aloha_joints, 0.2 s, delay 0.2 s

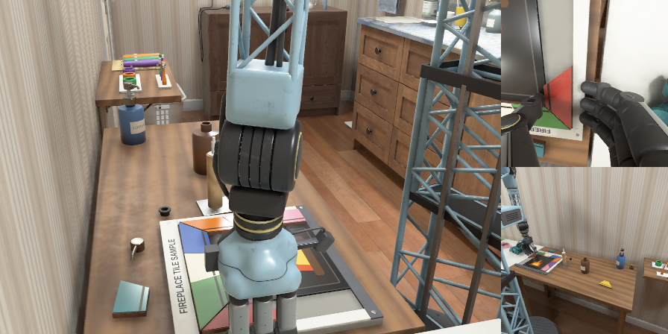R joints -22 71 -1 106 -30 8 -25, 574 174 34, -2 -10 -100, 24 96 -10, 61, tips 0 -82 176, 30 2 172, 0 2 172, -30 2 172. Torso joints 784. Camera 825 638 514, -43 -81 -41, -89 46 1
[-0.377, 1.236, -0.012, 1.843, -0.519, 0.138, -0.432, 0.40, 0.000, -0.082, 0.176, 0.030, 0.002, 0.172, 0.000, 0.002, 0.172, -0.030, 0.002, 0.172, 0.784]

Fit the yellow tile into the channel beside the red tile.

[-0.372, 1.229, -0.015, 1.854, -0.522, 0.131, -0.436, 0.39, 0.000, -0.081, 0.176, 0.030, 0.003, 0.172, 0.000, 0.003, 0.172, -0.030, 0.003, 0.172, 0.784]
